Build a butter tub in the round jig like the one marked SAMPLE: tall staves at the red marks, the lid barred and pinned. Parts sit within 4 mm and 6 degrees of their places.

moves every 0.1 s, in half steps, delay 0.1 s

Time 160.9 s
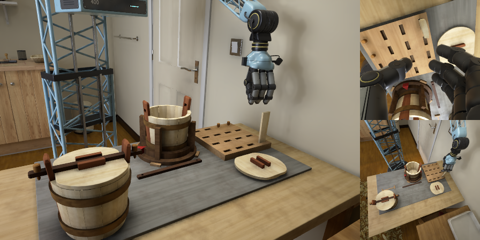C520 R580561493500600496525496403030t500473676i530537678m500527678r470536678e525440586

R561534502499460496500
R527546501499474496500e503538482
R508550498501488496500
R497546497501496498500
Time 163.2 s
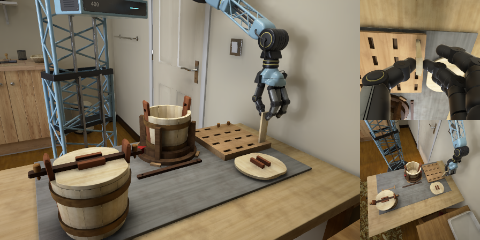C520 R591575494503600496550495413008t500482676i530537678m500513678r470536678e527452577

R500466500500502500500e499486511
R498434499500512500500e499468517
R491408498500522500500e498444521
R478386496502536501500
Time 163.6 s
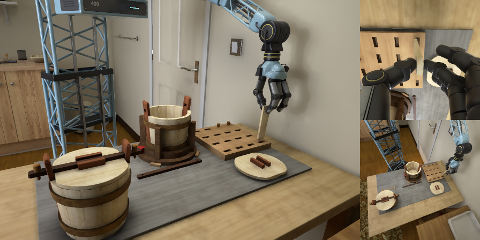C520 R591566494503600495545495411008t500483676i530537678m500514678r470536678e527448580

R459380493502546501500e492420529
R435388491502550501500e486428539
R414400491503552503500e485432535
R397416487505552503500e484436532
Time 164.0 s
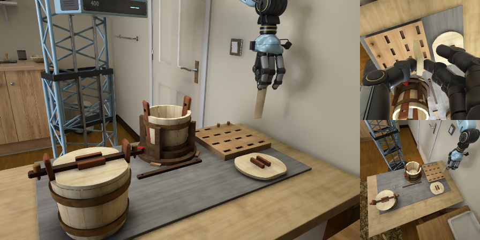C520 R581542492502600496514496401008t500483675i530537678m500514678r470536678e525432586

R385432482504550501500e484442525
R375448483502548501500e485450521
R370456482503546503500e486454516
R369466485503544503500e488462510
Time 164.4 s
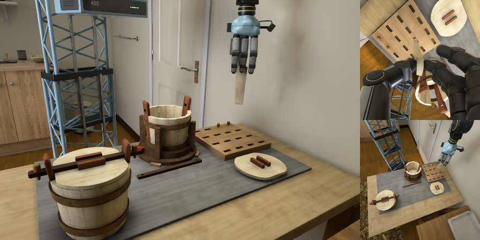C520 R558529489501600498479498402008t500483675i530537678m500514678r470536678e521419592

R370470482503542503500e491466505
R368470481502542501500e493468498
R366470481502542501500e495468489
R366472481502542501500e497472482
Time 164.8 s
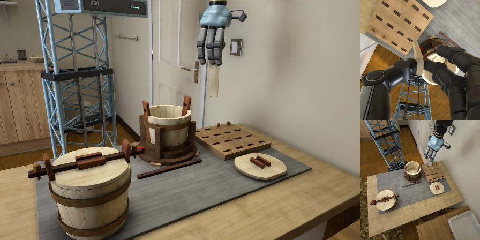C520 R531522486501600499450500413008t500483675i530537678m500514678r470536678e519411593

R368470481502542501500e499474475
R368472481502542501500e502474470
R367472483502542501500e502474464
R365480484502546501500e507482452
